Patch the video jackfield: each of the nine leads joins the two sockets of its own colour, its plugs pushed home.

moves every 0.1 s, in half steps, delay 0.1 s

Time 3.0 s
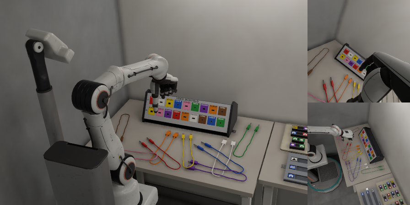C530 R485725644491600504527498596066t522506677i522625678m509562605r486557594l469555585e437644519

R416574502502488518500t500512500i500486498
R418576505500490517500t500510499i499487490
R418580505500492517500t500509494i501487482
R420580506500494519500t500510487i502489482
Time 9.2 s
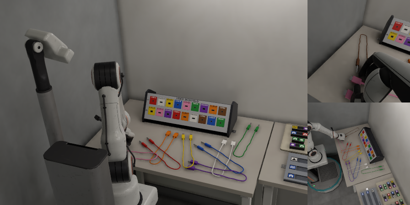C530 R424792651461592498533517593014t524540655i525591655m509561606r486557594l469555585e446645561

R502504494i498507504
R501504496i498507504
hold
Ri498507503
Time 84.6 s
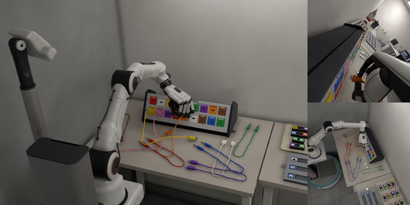C530 R517772683495598482589496455004t524549654i526585657m509564588r486562579l469559572e455680611

R501496498503500499500t503514494i502486493
Rt502509496i501490495l500500499
Rt502506498i500493497
hold
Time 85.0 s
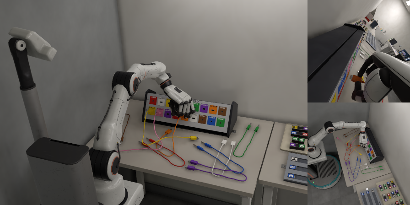C530 R517772683496598483589496455004t525549654i526585657m509564588r486562579l469559572e455679611

Rl501500500
hold
R500500500
R504504506499496502500
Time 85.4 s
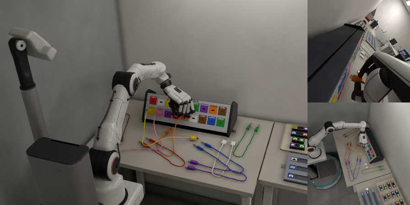C530 R517772683496598483589496455005t525548654i525585657m509564588r486562579l469559572e455679611

R505506510499494504500
R505504510
R504502506
Rt500508497m500500501
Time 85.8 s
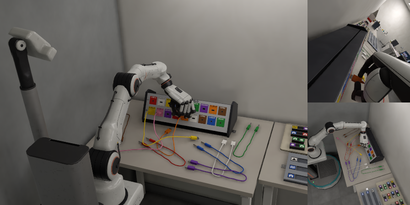C530 R518774685495598482590497457005t525548654i525585657m509564588r486562579l469559572e456682613

Rt501509496i502491496
Rt502511495i502489494
Rt502513495i502487494
R500502500t503519491i504482490r499499501l501500501
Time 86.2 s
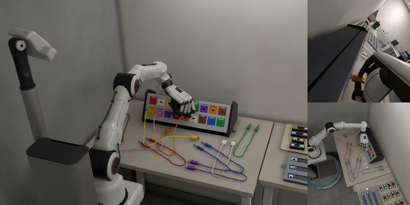C530 R518774685495598482590497457005t524549654i525585656m509564589r486562579l469559572e456682613

R501502503t504528485i505474484m500500501
R503504503i505473483
R502504505t505528485i504472483m500500499
R502504505m500500499r500501499
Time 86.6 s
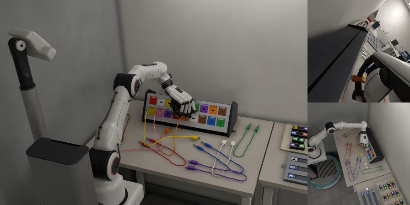C530 R518774685495598482590497457004t523550654i527586657m509564590r485561580l469559572e456683613

R501504504
hold
hold
hold
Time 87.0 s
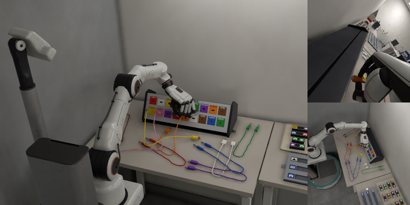C530 R518774686495598482590497457004t523550654i525586657m509564589r485562580l469559572e456683613

hold
R500504500500498500500
R499504502498496495500
R499502502496498492500
R499504502501504503500
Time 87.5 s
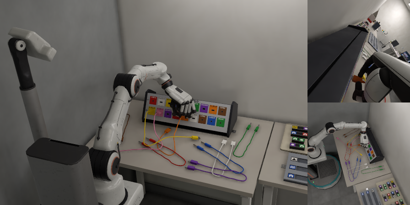C530 R519774686497598482591495458004t523550654i525586657m509564589r485562580l469559572e456683613

R501504503504508512500
R501504503501502504500
R501504503494494492500
R501504504499498497500
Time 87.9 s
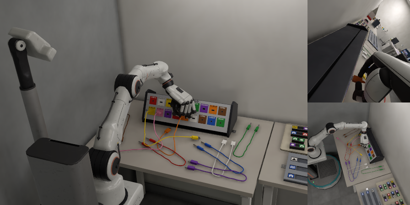C530 R518774686494598483589498455004t523550654i525586657m509564589r485562580l469559572e457683613

R501504503503504510500
R503504503499500502500
R501506504494494492500
R499506504499498497500
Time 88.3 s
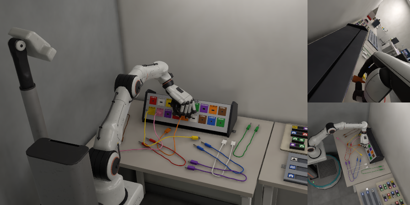C530 R519774686496598482589496456004t522550654i525586657m509564589r485562580l469559572e456684614

R501506503505504510500
R503504503502502507500
R502504505496496499500
R500506506497496497500
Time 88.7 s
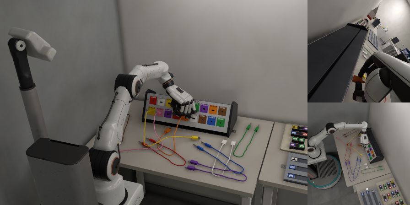C530 R518774686494598484589498455004t522550654i525586657m509564589r485562580l469559572e457684614

hold
hold
hold
hold
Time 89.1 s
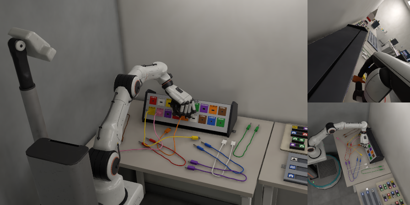C530 R519774686495598483589497455004t522550654i525586657m509564589r485562580l469559572e457684614

R500506506496498494500
R500506506494498492500
R500506506499502502500
R502506507504508512500
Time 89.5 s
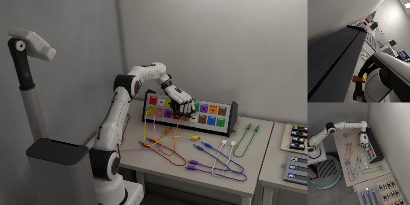C530 R518774686498598481589493455004t522550654i525586657m509564589r485562580l469559572e456685614

R502506507499502502500
R500506506494492492500
R499504504498498499500
R501502503505506510500
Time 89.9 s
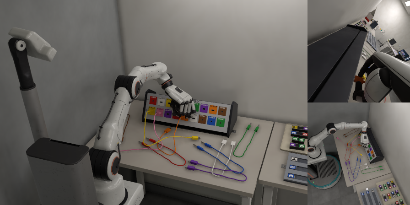C530 R519775687498598481589494455003t522550654i525586657m509564589r485562580l469559572e456686615

R501504503501500503500
R499502504495492490500
R497502503499498497500
R501504504504506512500
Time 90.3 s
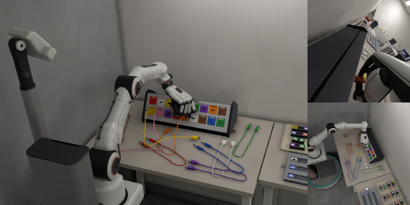C530 R519775687498598482589493455003t522550654i525586657m509564589r485562580l469559572e456686615

R501504503502502507500
R499504504497496497500
hold
hold
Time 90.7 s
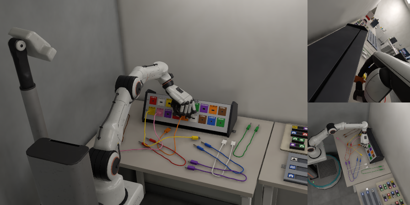C530 R519775687495598483588496453003t521551654i525586657m509564589r485562580l469559572e457686615

hold
R499502504t505521490i504478488
R499502502t502507497i502492497
R497500501t500499500i500500501l500500501
R498498499t500499500i500501500l500500501
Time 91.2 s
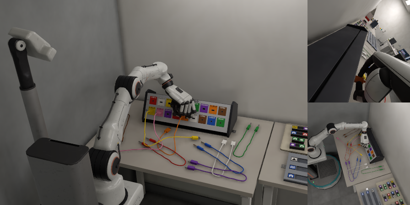C530 R519775687496598482588496453003t521551654i525586657m509564589r485562580l469559572e457686615

R498494499t500498500i500501500l501500500
R499488497t501498500i500502499l501500500
R498476495501500498500t501494501i499505499m500499503r500499502l501499501
R493468491503502499500t502493500i499505499m500499508r500500505l500500504
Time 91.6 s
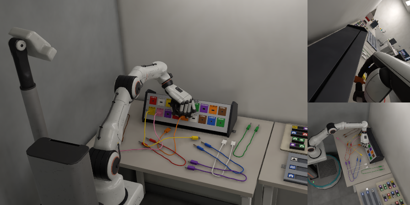C530 R519774687496598482589496454007t521548654i525589658m509564589r485562580l469559573e457686615

R477456486508504496500t502494500m500497510r500499506l501498507
R462452480515506493500m500499510r501495506l501499504
R441456475524508487500m499500508r500496506l502497505
R426468470529510483500r500498506l501498504
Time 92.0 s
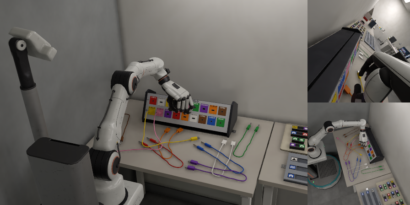C530 R514766685499599489587496451015t523541654i524594657m509561600r486559586l469557579e453676609

R420488470534506482500r500501505l501498504
R421502470534502482500i500499500m500500501r500500503l500500503
R436512471531500485500t501500501r500500502
R453512477528496487500m500500501
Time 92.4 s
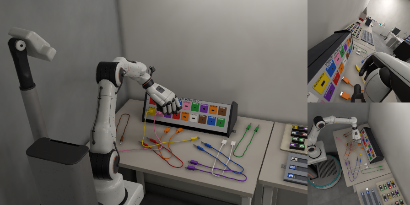C530 R498762680512598514585497447016t523540654i524594657m508562604r486557593l470555584e442658593

R474508484520496492500
R486504491514498496500
hold
R499500496
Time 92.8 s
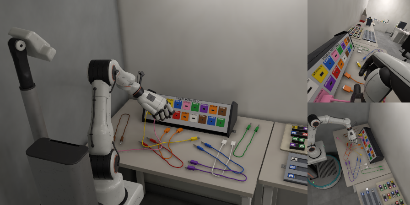C530 R491764678519593531586500449016t524540655i524594657m509561605r486557594l469555584e437652584

hold
hold
hold
hold
R507502505503500499500
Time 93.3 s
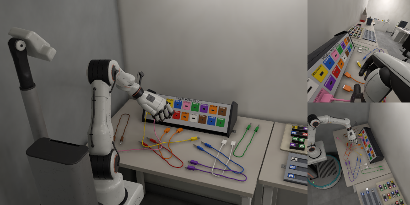C530 R491764678518593531586500448016t524540655i524594657m509561605r486557594l469555584e437652584

R511506510505498498500
R514518514506498496500
R516530514508500496500
R514544514508500496500
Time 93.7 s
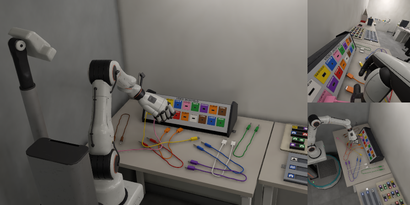C530 R494768681520592534586500449016t524540655i524594657m509561605r486557594l469555584e438653586

R509552510
R503558503503500499500
R503562499
R501560496
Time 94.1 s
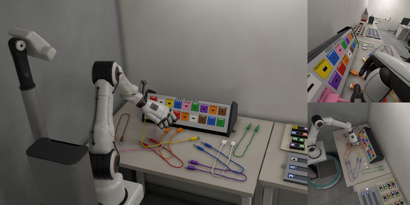C530 R496781683521591537586500449016t525540655i524594657m509561605r486557594l469555584e439659594

R501556498t499500499
R499542497
R499530497
R499516497
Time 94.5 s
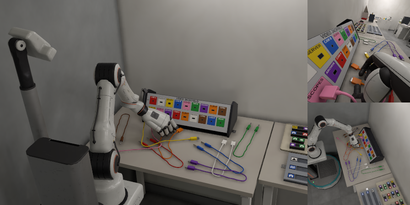C530 R496791683521590537586500449016t524540654i524594657m509561605r486557594l469555584e440663599

R501508498t500499500
hold
hold
hold
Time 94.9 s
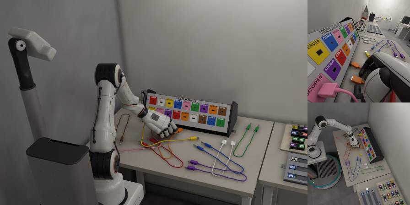C530 R496793683521590537586500449017t524539654i524594657m509561605r486557594l469555584e440664600

Rt501505501i501495500
hold
Rt500504500i500494500
Rt500502500i500494500
Rt500502500i501494500
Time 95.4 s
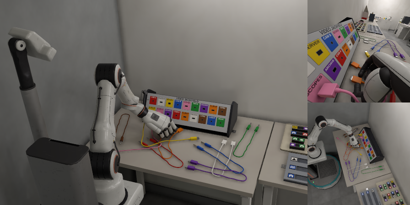C530 R496793683521590537586500449009t524544655i525588657m509561605r486557594l469555584e440664600

Rt500502500i501494500
Rt500499499i500498499
Rt500504498i500494497m500500499r500500498l501500499
Rt501509496i502491495m500500496r500500496l501501496
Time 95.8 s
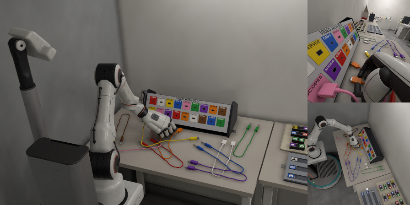C530 R496793683521590537586500449007t524544655i525584657m509561605r486557594l469555584e440664600

Rt501512496i502489495m500500495r500500496
Rm500500495r500500496l501501496
Rm500500495r500500496l501501497
Ri502489495m500500496r500500496l501501497
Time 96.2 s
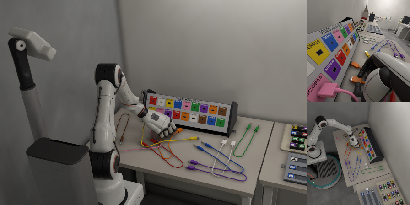C530 R496793683521590537586500449004t524546654i525583657m509561598r486557588l470557579e440664600

Rm500500496r500501496l500501497
Rm500500496r500501496l500501497
R499496497t502515494i503484492m500500496r499501496l500501497
R499492496t502516493i503483491m500501496r499501497l500501497
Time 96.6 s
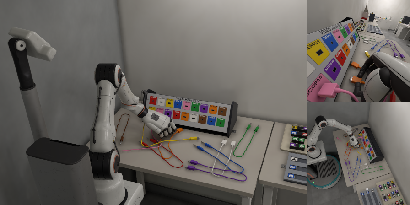C530 R496793683521590537586500449004t524546654i526583657m509561593r486558584l470558575e440664600

R499480491500498500500t502517493r499501497
R496464486497498501500m500502498r500502498l500501498
R495444477495494502500
R494426470492490504500
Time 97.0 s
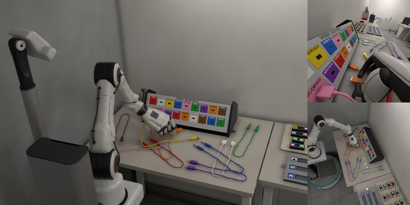C530 R495787681520591536587500450005t524547654i525583657m509563590r486559580l469559573e440661597

R494412464492482504500r499502499
R494406462495470502500
R496408458497460503500
R494404456497454501500
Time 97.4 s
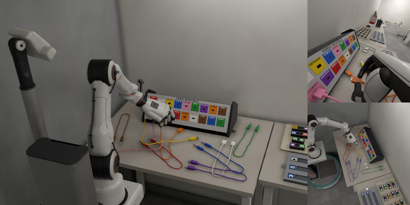C530 R493768673512593535594500467005t524547655i525583657m509564589r485561579l469560572e438650579

R496408456500452500500
R496410456500450500500
R496418458499454502500
R494430462499458502500
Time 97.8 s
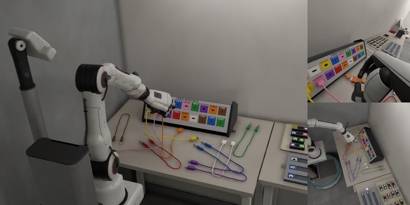C530 R492749664499593537600500504005t525547655i525583657m509564589r485561579l469560572e434642551

R496442465497462501500
R497450467497466501500
R495454471499468502500
R495460473499470502500
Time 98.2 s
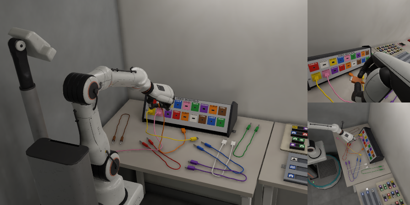C530 R490736657488593534595501531005t525547655i525583657m509564589r485561579l469560572e427643533

R497460473499472502500
R497462473499472502500
R497462473497470501500
R495460473497470501500
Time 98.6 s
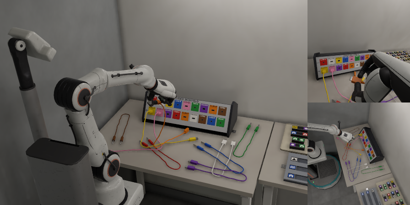C530 R489728651481593530586501551005t525547655i525583657m509564589r485561579l469560572e422644526

R492460470499468504500
R489466466499464504500
R482472460497458503500
R475480451494452504500
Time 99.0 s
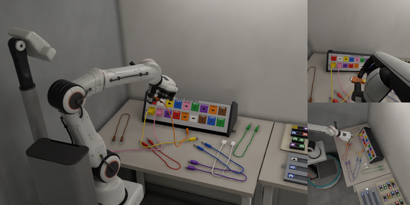C530 R485719642472593522567503574005t525547655i525583657m509564589r485561579l469560572e415645525

R470488447494450506500
R469494449494452506500
R471496456494460506500
R480498467494472504500
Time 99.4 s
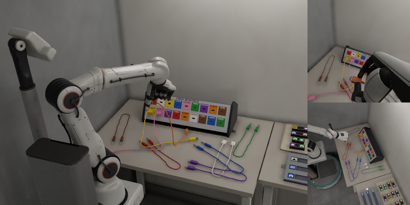C530 R479717632466593509542506591005t525547655i525583657m509564589r485561579l469560572e414645527

R488500479494482504500
hold
hold
hold
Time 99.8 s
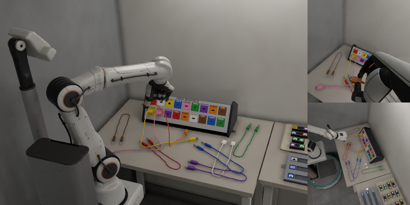C530 R477717628463593503532509594005t525547655i525583657m509564589r485561579l469560572e414645529

hold
hold
hold
R501502498
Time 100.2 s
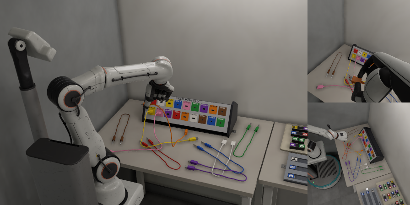C530 R477717628463593503532510594005t525547655i525583657m509564589r485561579l469560572e415645529

hold
hold
hold
hold
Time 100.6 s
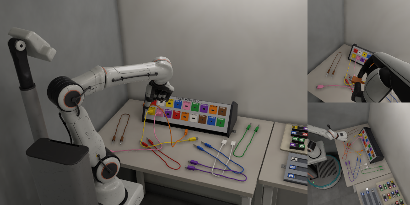C530 R477717628463593503532510594005t525547655i525583657m509564589r485561579l469560572e415645529

R494508498498496499500
R488520498498494499500
R477540494497490501500
R467554491497486503500
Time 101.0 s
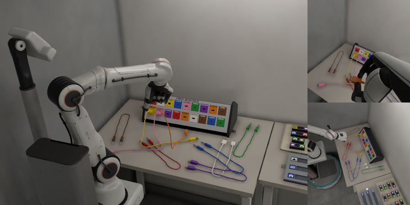C530 R475721627463593501528511595005t525547655i525583657m509564589r485561579l469560572e415645529

R459568490496484505500
R455578490496482505500
R453582490494480504500
R453582490494480504500
